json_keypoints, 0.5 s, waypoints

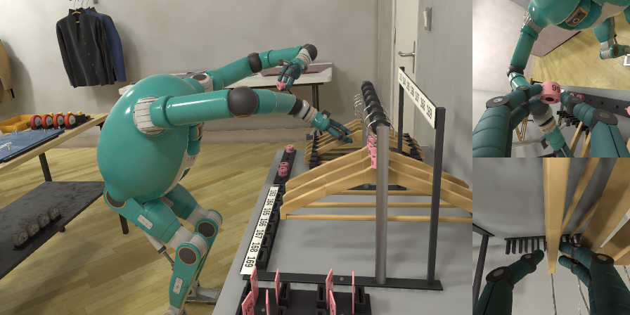R 718 33 76, 80 13 -58, -12 99 4, 21, tips 0 -19 145, 12 18 146, -12 18 146. L 475 163 259, -35 -85 -38, -14 45 -88, 24, tips 0 20 145, 12 -21 146, -12 -21 146. Base. Camera 752 -1447 547, -28 90 -33, 96 26 -10
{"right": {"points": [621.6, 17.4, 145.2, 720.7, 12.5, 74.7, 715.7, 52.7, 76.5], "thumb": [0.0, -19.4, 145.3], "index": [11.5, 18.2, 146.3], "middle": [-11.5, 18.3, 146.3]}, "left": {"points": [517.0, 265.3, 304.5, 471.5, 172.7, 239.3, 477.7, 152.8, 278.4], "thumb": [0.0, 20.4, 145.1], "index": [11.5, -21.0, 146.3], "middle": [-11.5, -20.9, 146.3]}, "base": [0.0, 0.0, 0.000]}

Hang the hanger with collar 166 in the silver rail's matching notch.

{"right": {"points": [619.8, 27.7, 145.0, 718.2, 20.1, 75.4, 716.6, 46.8, 75.5], "thumb": [0.0, -11.7, 145.3], "index": [11.5, 11.4, 146.4], "middle": [-11.5, 11.4, 146.3]}, "left": {"points": [521.5, 268.8, 305.4, 471.9, 168.2, 260.3, 479.5, 157.2, 285.9], "thumb": [0.0, 6.8, 140.1], "index": [11.5, -8.4, 142.3], "middle": [-11.5, -11.8, 143.3]}, "base": [0.0, -0.2, 0.000]}
